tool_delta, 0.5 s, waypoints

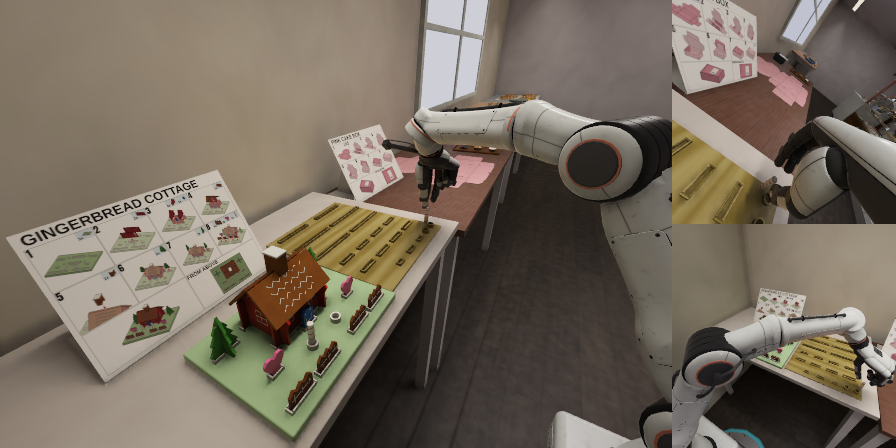R 279 390 912, 3 100 5, 54 -6 84, 29, tips 21 41 176, 34 92 178, 9 92 177, -14 57 94, -30 55 85. Base. Camera 482, -2 46 89, 100 5 0

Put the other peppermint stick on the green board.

R499500527499499501501t500500500m500500500r500501499l500500500 B500500500
